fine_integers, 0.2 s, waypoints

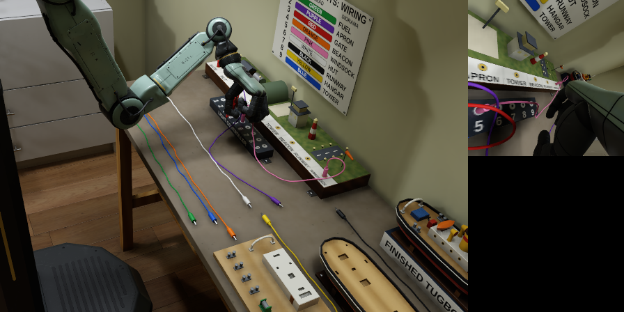R 554 -71 98, -28 -29 -91, 66 -75 3, 14, tips 22 33 129, 23 80 131, 8 52 89, -13 48 80. Base. Camera -91 -1141 916, 41 69 -60, 89 -44 10
55439,-7092,9820,27307,10177,-5589,1448,2199,3267,12860,2327,8036,13076,825,5213,8901,-1336,4834,7962,0,0,0

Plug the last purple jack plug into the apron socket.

55074,-11612,9519,29247,6702,-4211,1492,2211,3238,12939,2326,8052,13073,825,5213,8999,-1337,4857,7964,10,0,4
